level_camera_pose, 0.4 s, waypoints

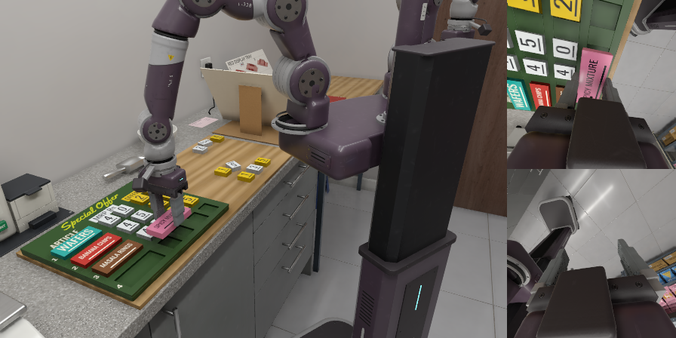R 608 270 1214, 0 100 0, 85 0 53, 94. L -204 491 755, 1 100 2, 89 0 -45, 45. Base. Camera 1493, -1 44 90, 100 2 0
R652567553500600500585500553094 L449623439501600502589500455045 B500500500

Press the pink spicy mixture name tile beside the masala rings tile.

L438627416500600501589501455035
